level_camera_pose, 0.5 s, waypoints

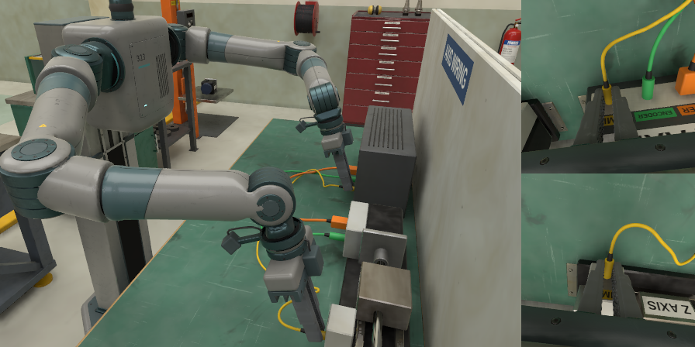R 92 529 461, 31 95 -9, 29 -1 96, 12. L 248 529 962, 33 94 -9, 29 -1 96, 12. Base. Camera 590, 0 46 89, 100 0 0
R523632365531595491529499596012 L562632491533594491529499596012 B500500500

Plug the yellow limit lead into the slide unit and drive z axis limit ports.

R522633365534593490529500596000 L562632491534593490529500596000 B501500501
